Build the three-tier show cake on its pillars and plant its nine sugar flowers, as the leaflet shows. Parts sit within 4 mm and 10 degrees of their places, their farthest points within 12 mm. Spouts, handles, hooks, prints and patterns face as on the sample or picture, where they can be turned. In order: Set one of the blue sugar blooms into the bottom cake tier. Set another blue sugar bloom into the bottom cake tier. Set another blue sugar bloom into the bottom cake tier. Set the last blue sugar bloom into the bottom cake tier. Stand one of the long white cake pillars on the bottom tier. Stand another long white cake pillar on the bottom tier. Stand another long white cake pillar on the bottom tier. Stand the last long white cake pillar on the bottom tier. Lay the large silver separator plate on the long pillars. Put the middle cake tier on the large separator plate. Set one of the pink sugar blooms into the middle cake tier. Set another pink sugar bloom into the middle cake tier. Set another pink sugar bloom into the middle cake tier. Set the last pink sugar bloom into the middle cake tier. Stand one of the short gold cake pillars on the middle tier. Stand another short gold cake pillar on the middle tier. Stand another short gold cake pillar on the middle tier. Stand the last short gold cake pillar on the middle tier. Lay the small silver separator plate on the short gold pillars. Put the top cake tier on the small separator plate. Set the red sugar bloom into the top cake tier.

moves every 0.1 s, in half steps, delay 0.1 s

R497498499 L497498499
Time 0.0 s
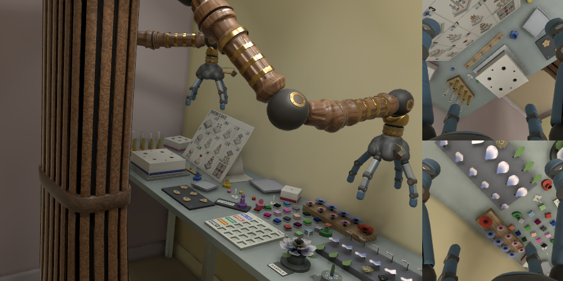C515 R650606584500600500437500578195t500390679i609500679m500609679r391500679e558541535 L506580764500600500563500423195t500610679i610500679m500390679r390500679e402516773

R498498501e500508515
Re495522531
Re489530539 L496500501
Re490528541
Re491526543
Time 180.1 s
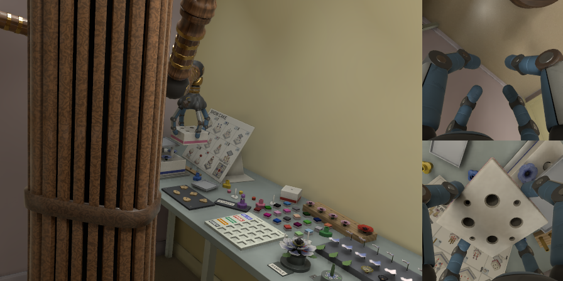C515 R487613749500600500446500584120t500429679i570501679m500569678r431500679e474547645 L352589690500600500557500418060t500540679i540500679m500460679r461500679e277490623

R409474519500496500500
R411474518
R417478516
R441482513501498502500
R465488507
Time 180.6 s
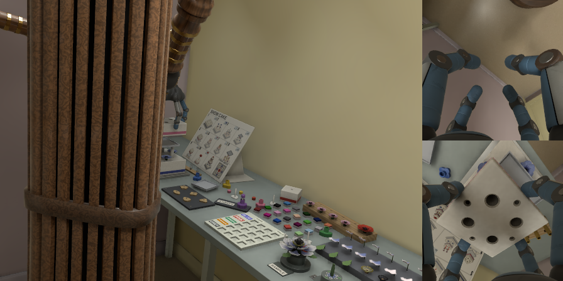C515 R461607755501600500444501583120t500429679i570501679m500569678r431500679e465540651 L352589690500600500557500418060t500540679i540500679m500460679r461500679e277491623

R485494500
hold
R503496497
hold
hold
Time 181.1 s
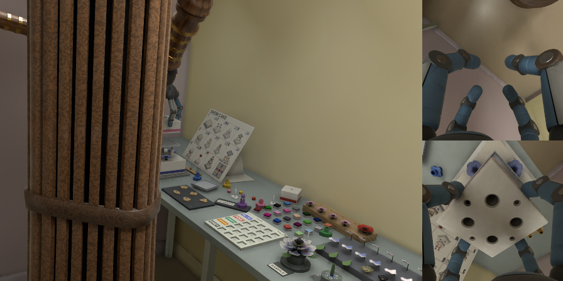C515 R456606756500600500443500582120t500429679i570501679m500569678r431500679e464539652 L352589690500600500557500418060t500540679i540500679m500460679r461500679e277491623

hold
R499508496e491494505
R497520497
R494534496
R495544497
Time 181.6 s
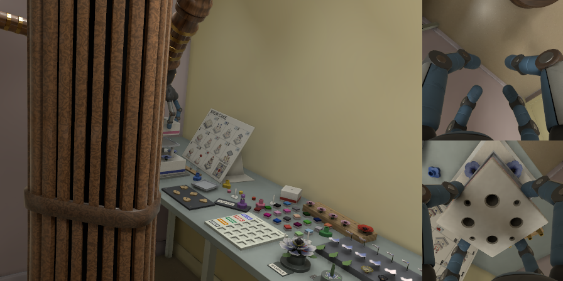C515 R455610756500600500443500582120t500429679i570501679m500569678r431500679e463538652 L352589690500600500557500418060t500540679i540500679m500460679r461500679e276491623

R499540496
R501524497
R501510497
hold
hold
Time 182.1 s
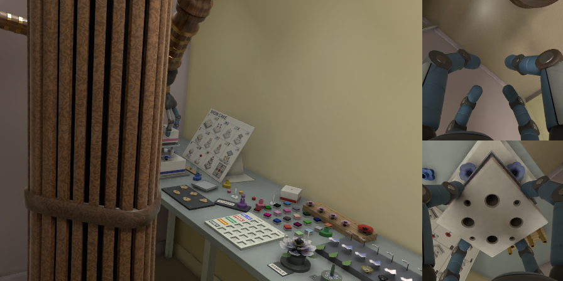C515 R455618756500600500443500582120t500429679i570501679m500569678r431500679e464539652 L352589690500600500557500418060t500540679i540500679m500460679r461500679e277491623

hold
hold
R501504497
R500512500
R502514499
R502512499
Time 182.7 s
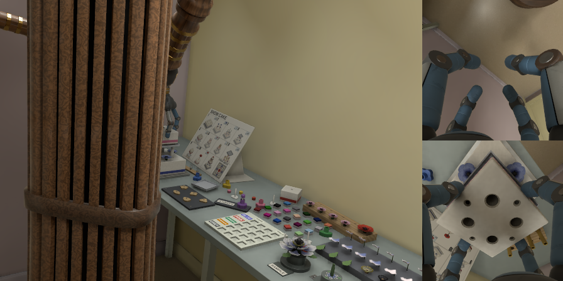C515 R454620757500600500443500582120t500429679i570501679m500569678r431500679e464538653 L352589690500600500557500418060t500540679i540500679m500460679r461500679e277491623

R501512497
R501508497
R503506497
hold
hold
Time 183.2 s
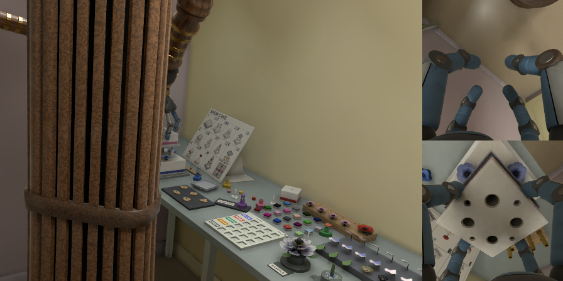C515 R454622757500600500443500582120t500429679i570501679m500569678r431500679e465538654 L352589690500600500557500418060t500540679i540500679m500460679r461500679e277491623

R503502497t500520497i470502495m500470494r530502495
R503500497t500507499i490501499m500489499r510501499
Rt500499500i501500500m500501500r499500500
Rt500499500i501500500m500501500r499500500
Rt500498500i501500500m500502500r498500500
Rt500498500i501500500m500502500r498500500
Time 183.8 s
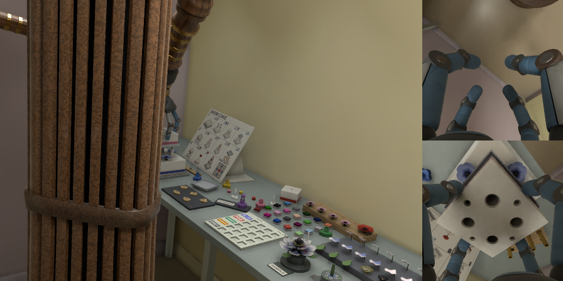C515 R454622757500600500443500582124t500427679i572500679m500571678r428500679e465538653 L352589690500600500557500418060t500540679i540500679m500460679r461500679e277491623

R501498497t500495500i505500500m500506500r494500500
Rt500495500i507500500m500507500r494500500
Rt500497500i505500500
Rm500503500
hold
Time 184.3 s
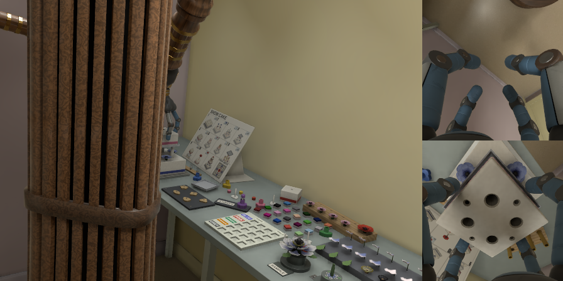C515 R454622757500600500443500582136t500422679i578500679m500578679r422500679e465538653 L352589690500600500557500418060t500540679i540500679m500460679r461500679e277491623

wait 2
R503472497
R506448494t500503500i497500500m500497500r503500500
R524446484500502500500t500509500i491500500m500491500r509500500
R548460472500506500500t500512500i488500500m500487500r512500500
R573480460500508500500t500512500i488500500m500488500r512500500e517526469
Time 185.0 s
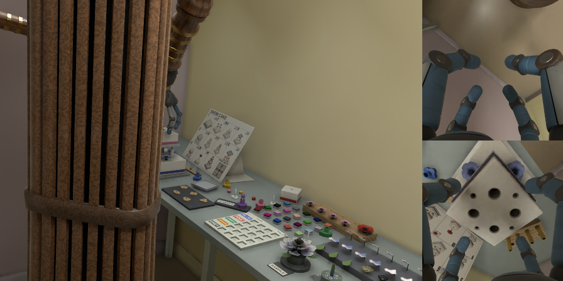C515 R457613756500600500444500583131t500425679i576500679m500576679r425500679e464540651 L352589690500600500557500418060t500540679i540500679m500460679r461500679e277491623

R592496452500510500500t500512500i488500500m500488500r512500500e524532465
R599510449498510501500t500511500i488500500m500488500r512500500
R599516449497512499500t500512500i488500500m500488500r512500500
R597520450497512499500t500512500i488500500m500488500r512500500
R595522450500512500500t500512500i488500500m500488500r512500500
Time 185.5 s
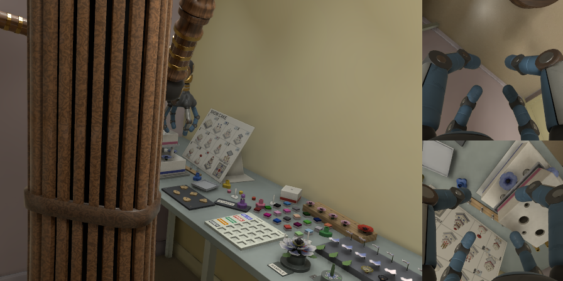C515 R480613744500600500452500588093t500444679i557500679m500557679r443500679e473550640 L352589690500600500557500418060t500540679i540500679m500460679r461500679e277491623

R595522450500512500500t500512500i488500500m500488500r512500500
R595522450500514500500t500512500i488500500m500488500r512500500
R595522450500514500500t500512500i488500500m500488500r512500500e529516472
R595524450500514500500t500505500i488500500m500489500r511500500e526514475
R595524450499514498500t500505500i495500500m500495500r505500500
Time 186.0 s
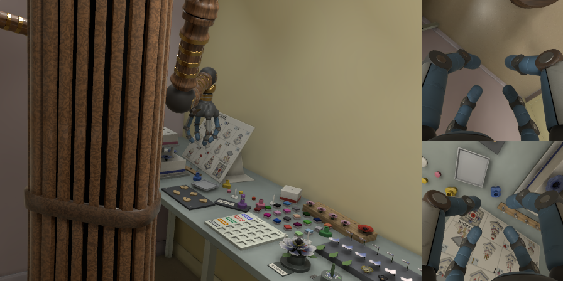C515 R506619731500600501463499593057t500463679i540500679m500540679r460500679e483557629 L352589690500600500557500418060t500540679i540500679m500460679r461500679e277490623

R595522450497514499500i495500500m500495500r505500500
R595522450500514500500t500506498i493500497m500493497r507500497
R595524450500516500500t500501500i498500500m500498500r502500500
R595522450500516500500
R595522450500514500500
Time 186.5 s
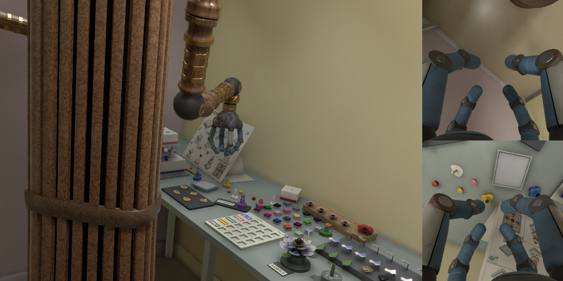C515 R533626718500600500476500597040t500470678i530500678m500530677r470500677e492560622 L352589690500600500557500418060t500540679i540500679m500460679r461500679e277491623

R595522450499514498500
R594522451499514498500e515500501
R594524451502514499500e513498506
R594524451502514499500e518498509
R596522452499514498500
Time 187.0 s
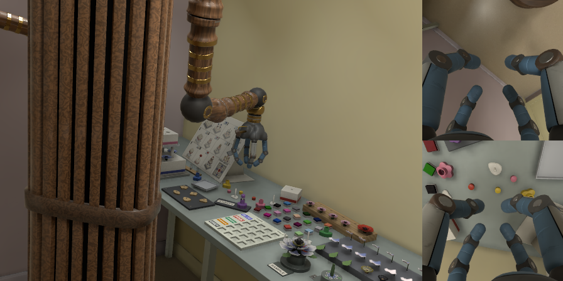C515 R559632705499600500490500599044t500468679i532500679m500532679r468500679e498561620 L352589690500600500557500418060t500540679i540500679m500460679r461500679e277490623

R595522450499514498500
R596522452499514498500
R595522450499514498500
R594520453501514497500
R594522451501512497500
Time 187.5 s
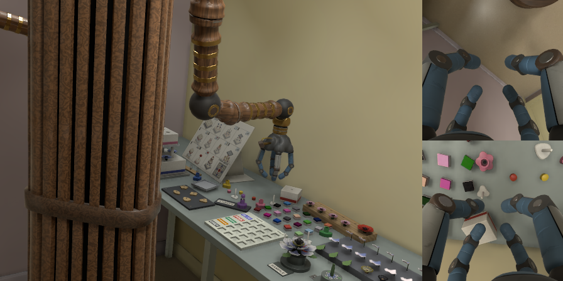C515 R585639692499600500503500600044t500468679i532500679m500532679r468500679e506559626 L352589690500600500557500418060t500540679i540500679m500460679r461500679e276490623

R594522453499510498500e544480540
R595522450499510498500e551476540
R592522454499510498500e559476534
R587520455499510498500e561476527
R567514466501508497500
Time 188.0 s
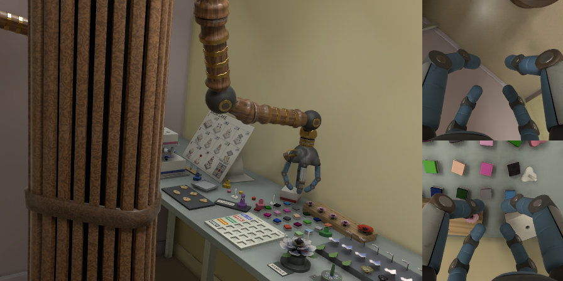C515 R611645679499600500514500599044t500468679i532500679m500532679r468500679e520554636 L352589690500600500557500418060t500540679i540500679m500460679r461500679e276490623

R543508478
R520502489
R505498496
hold
hold
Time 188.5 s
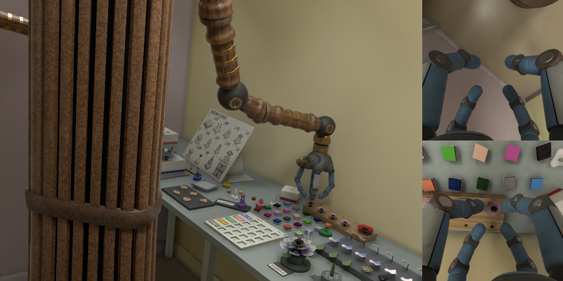C515 R622648673500600501517499598044t500468679i532500679m500532679r468500679e528551638 L352589690500600500557500418060t500540679i540500679m500460679r461500679e276490623

hold
hold
hold
R501504497
R501518502
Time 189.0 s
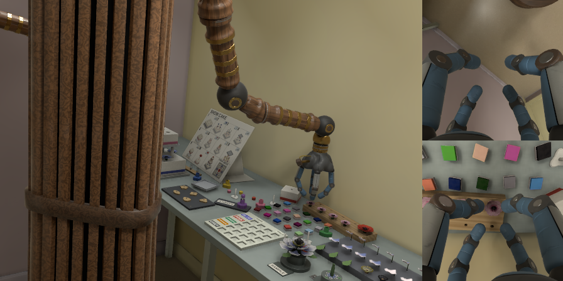C515 R622648674500600501517499598044t500468679i532500679m500532679r468500679e527551638 L352589690500600500557500418060t500540679i540500679m500460679r461500679e276490623

R499532504
R501538502
R502534499t500503500i497500500m500498500r503500500
R502520499t500505500i495500500m500495500r505500500
R499508498
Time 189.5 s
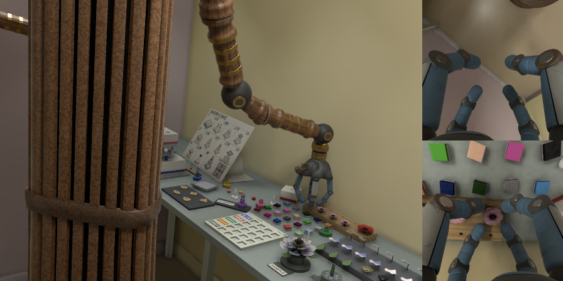C515 R622656674500600500517500598042t500470679i531500679m500531679r469500679e531550638 L352589690500600500557500418060t500540679i540500679m500460679r461500679e276490623

Rt500505500i495500500m500495500r505500500
Rt500505500i495500500m500495500r505500500
Rt500505500i495500500m500495500r505500500
Rt500500499i494500500m500499500r502500500
R501496497t500503498i495500497m500495497r505500497
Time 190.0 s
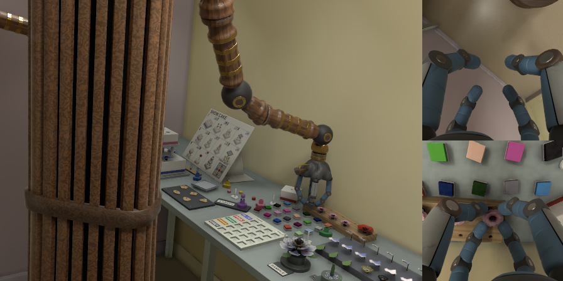C515 R622657674500600501517499598030t500476680i525500680m500526680r475500680e531550638 L352589690500600500557500418060t500540679i540500679m500460679r461500679e276490623

R501482497t500505497i493500496m500493496r507500496
R499466498t500505498i494500496
R499454498
R497446499
R487440506498500501500e475502508
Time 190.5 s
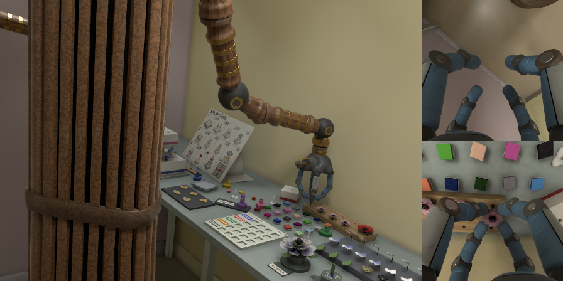C515 R622649674500600501517499598029t500476679i524500679m500525679r475500679e528551638 L352589690500600500557500418060t500540679i540500679m500460679r461500679e276490623

R473436513r506499497e466504507
R447438525e453512498
R426446536e444516489
R413456545e445516484
R410464546501498502500e448514483
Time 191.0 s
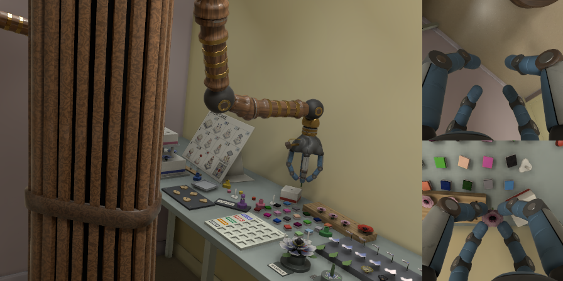C515 R608632682501600500517500598029t500476679i524500679m500525679r475500679e516554636 L352589690500600500557500418060t500540679i540500679m500460679r461500679e276490623

R406472547
R406478547
R406482549
R406484549499498503500m499495498
R405484550e467502494
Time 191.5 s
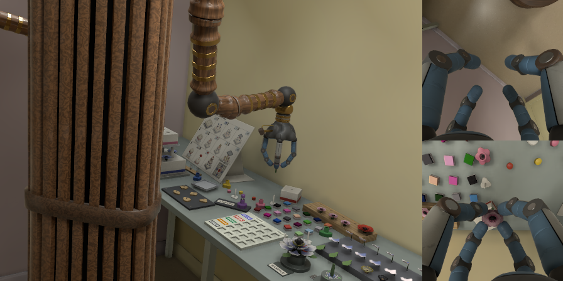C515 R582625695501600500517500599029t500476679i524500679m500525679r475500679e503558628 L352589690500600500557500418060t500540679i540500679m500460679r461500679e276490623

R405484550e465500496
R404484548e470500499
R406484547501498502500e472498503
R408482548e471496507
R408482548501498502500e471494514
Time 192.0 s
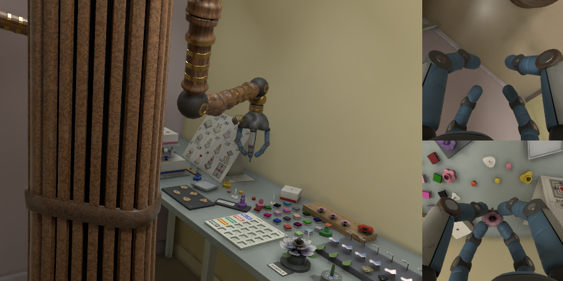C515 R556620709501600500515500599029t500476679i524500679m500525679r475500679e494559626 L352589690500600500557500418060t500540679i540500679m500460679r461500679e277490623

R408484546e469492516
R406482547501498502500e467488521
R406482549
R406482549
R408482546501498502500
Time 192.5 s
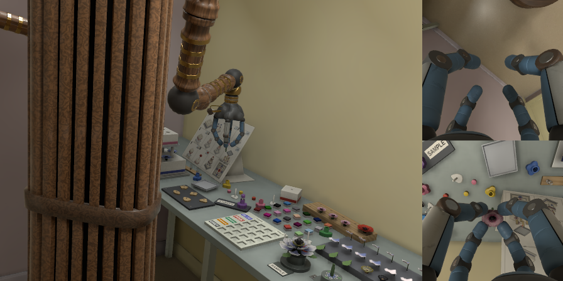C515 R529616723501600500514500599029t500476679i524500679m500525679r475500679e486557629 L352589690500600500557500418060t500540679i540500679m500460679r461500679e277490623

R408482546
R408480548
R408480546e455472537
R408482546501498502500e453470538
R406482547
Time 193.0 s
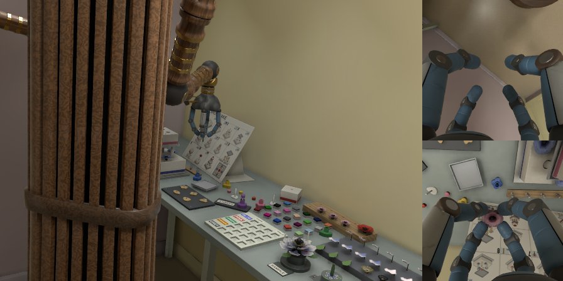C515 R503611737500600500513500599029t500476679i524500679m500525679r475500679e475552636 L352589690500600500557500418060t500540679i540500679m500460679r461500679e277490623

R408480548500498500500
R408480548
R408482546
R408482546
R408482546503498501500e460452544
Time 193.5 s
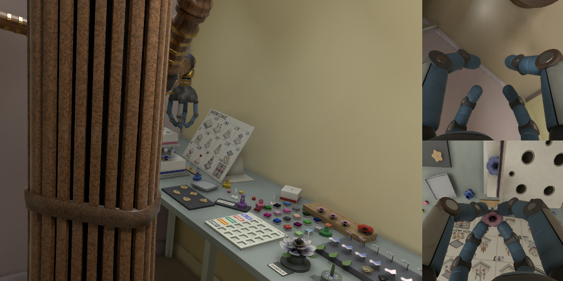C515 R476607751500600499512501599029t500476679i524500679m500525679r475500679e465543647 L352589690500600500557500418060t500540679i540500679m500460679r461500679e277491623

R408482546
R408484546i494499497m501495498r506501498
R415488544
R438496530
R464502518
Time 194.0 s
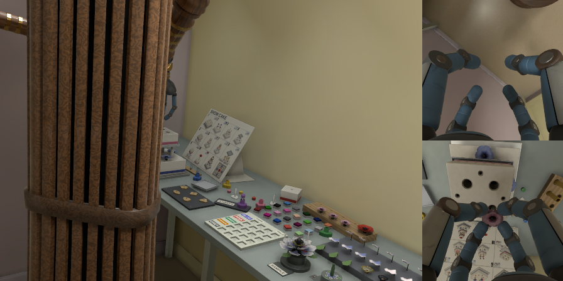C515 R451603765501600499511501599029t500476679i524500679m501525679r475501679e456529659 L352589690500600500557500418060t500540679i540500679m500460679r461500679e277491623

R485504507
hold
hold
R503498495i494500497m499494498r506499497
hold
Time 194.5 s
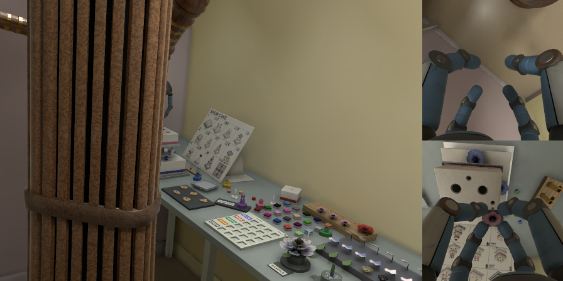C515 R448604767500600500511500599029t500476679i524500679m501525679r475501679e455525662 L352589690500600500557500418060t500540679i540500679m500460679r461500679e277491623

hold
R501510496
R501520496
R503522495
R503520495
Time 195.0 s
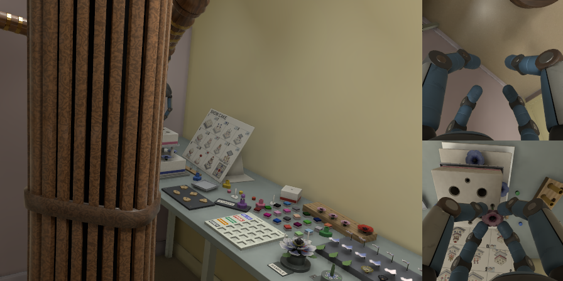C515 R447607766500600500511500599029t500476679i524500679m500525679r475500679e456526662 L352589690500600500557500418060t500540679i540500679m500460679r461500679e277491623

R501516497
R501512497
R501506497
hold
hold
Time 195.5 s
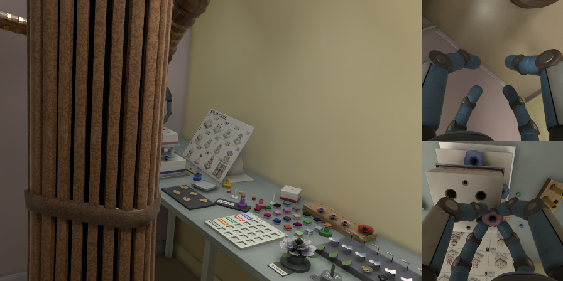C515 R447611767500600500511500599029t500476679i524500679m500525679r475500679e457526663 L352589690500600500557500418060t500540679i540500679m500460679r461500679e277491623

R503500495t500503499i496500498m500496498r505499498
Rt500501499i499500499m500499499r502500499
Rt500499500i501500500m500501500r499500500
Rt500499500i501500500m500501500r498500500
Rt500498500i502500500m500502500r498500500
Rt500498500i502500500m500502500r498500500
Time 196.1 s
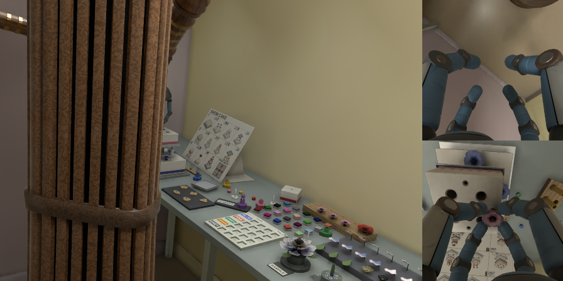C515 R448611766500600500511500599032t500475679i526500679m501526679r474500679e457526663 L352589690500600500557500418060t500540679i540500679m500460679r461500679e277491623

Rm500502500
hold
R501496497t500499500i501500500
R501488497
R501478497t500503500i497500500m499497500r503500500
R503474497t500505500i495500500m499494500r505500500
R503478497r505500500
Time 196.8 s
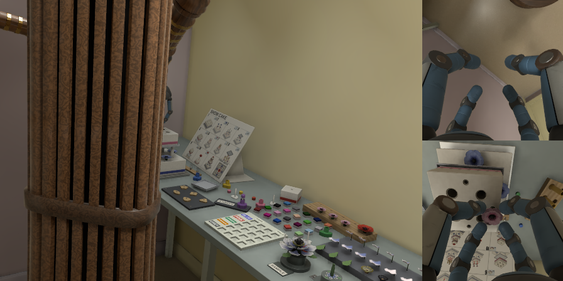C515 R447609767500600500511500599036t500473679i528500679m500528679r472500679e457526662 L352589690500600500557500418060t500540679i540500679m500460679r461500679e277491623

R503486497t500505500i495500500m500494500r506500500
Rt500505500i495500500m500494500r506500500
R501500497t500505500i495500500m500494500r506500500
Rt500505500i494500500m500494500r506500500
Rt500505500i494500499m500494499r506500499
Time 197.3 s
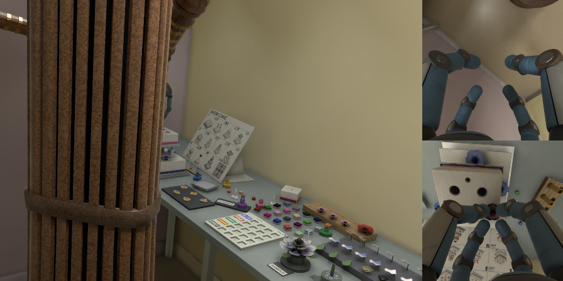C515 R448606767500600500511500599019t500481679i520500679m500519680r481500679e456526662 L352589690500600500557500418060t500540679i540500679m500460679r461500679e277491623

R503500495t500505500i494500499m500494499r506500499
Rt500505500i494500500m500494500r506500500
R501500497t500505500m500495500r505500500
R501504497t500505500i495500500m500494500r506500500
R503512497t500506499i493500499m500493499r507500499
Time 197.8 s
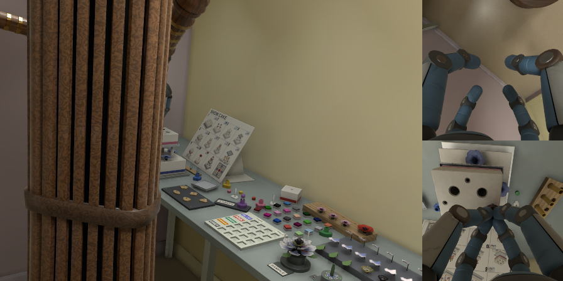C515 R448607767500600500511500599005t500488679i513500680m500513680r487500680e456526662 L352589690500600500557500418060t500540679i540500679m500460679r461500679e277491623

R503516497t500503499i496500498m500495498r505500498
R503520495t500506497i492500496m500491495r509500495
R503522495t500507497i491500496m500490495r509500495
R501522496t500507497i491500496
R501520497t500515491i479500487m500478487r522500487
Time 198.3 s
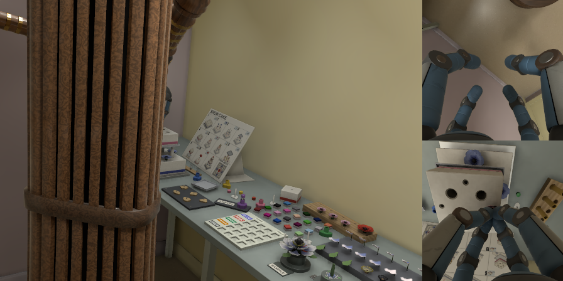C515 R448611767500600500511500599002t500489680i512500680m500510680r489500680e457526663 L352589690500600500557500418060t500540679i540500679m500460679r461500679e277491623

R503526495t500524484i466500476m500466476r534500476
R504528492t500529479i460500468m500460468r541500468
Rt500528480i461501469
Rr539500469
R503526491
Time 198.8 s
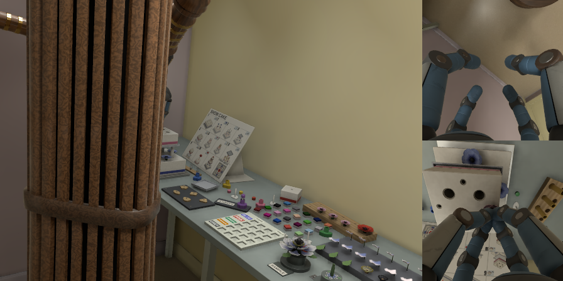C515 R447611767500600501511499599000t500491679i510499679m500509680r491500680e458525664 L352589689500600500557500418060t500540679i540500679m500460679r461500679e277491624

hold
R503522491
R503498491e493498498
R508472487t500527481i462500471m500462470r538500470e486502490
R529462480t500515488i475500480m500475480r526500480
R554472464t500495497i503500496m500502494r499500494
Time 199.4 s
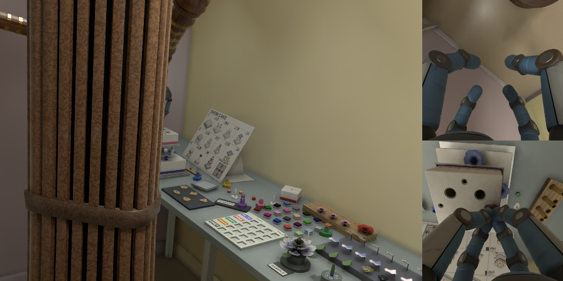C515 R448609767500600500511500599000t500491679i510500679m500509680r491500680e456526662 L352589690500600500557500418060t500540679i540500679m500460679r461500679e277491624

R575490451t500481500i523500502m500524502r478500501
R591504443500502500500i522501501m500521500r477500502
R595516442t500483501i518501501m500519502r481500502
R595520444497502499500t500492500e528540464
R594522447497502499500i502500500e529536466
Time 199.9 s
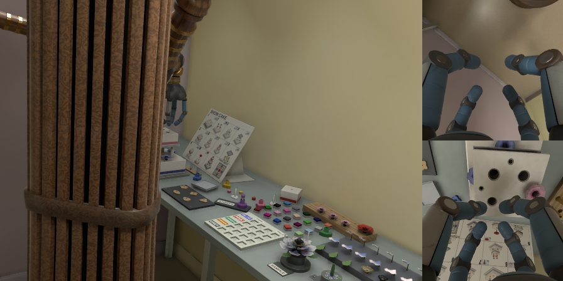C515 R468607754500600501512499599036t500472679i530500679m500528678r471500680e461539649 L352589689500600500557500418060t500540679i540500679m500460679r461500679e277491623

R592522445e535536464
R594522445500502500500e537534465
R593522443500504500500
R593522443
R594522445497502499500
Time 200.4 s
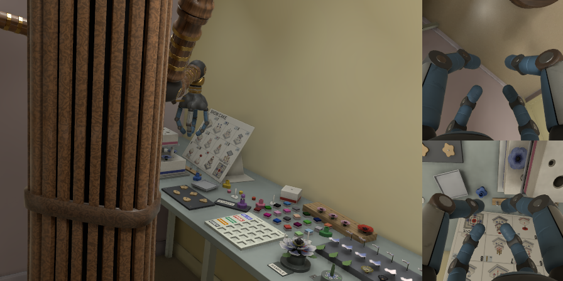C515 R493613740500600501514499599044t500468679i532500679m500532679r468500679e471550638 L352589690500600500557500418060t500540679i540500679m500460679r461500679e276491623

R592522447497504499500
R590524446500504500500
R592524445e533518471
R592522445500502500500
R592522445
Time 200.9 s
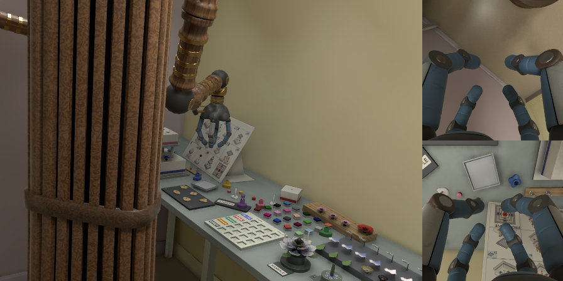C515 R519620725500600500516500599044t500468679i532500679m500532679r468500679e482557628 L352589690500600500557500418060t500540679i540500679m500460679r461500679e276491623

R594522445500504500500
R592522445
R592522445499502498500
R592522445499504498500e522504489
R592522445e519502494
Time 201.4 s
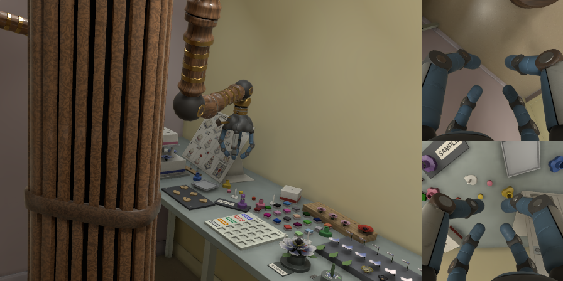C515 R544626711500600500519500598044t500468679i532500679m500532679r468500679e492561621 L352589690500600500557500418060t500540679i540500679m500460679r461500679e277491623

R590522446500502500500e522502497
R592522445500502500500e521500502
R592522445e521498508
R592522445501504497500e521496512
R592522445e523494518
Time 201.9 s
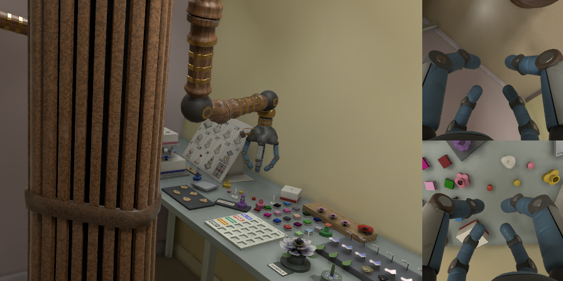C515 R570633696499600500521500598044t500468679i532500679m500532679r468500679e499561620 L352589690500600500557500418060t500540679i540500679m500460679r461500679e276490623

R590520446500502500500e527492525
R592522445500502500500
R592522447499504498500
R592522445
R592522445
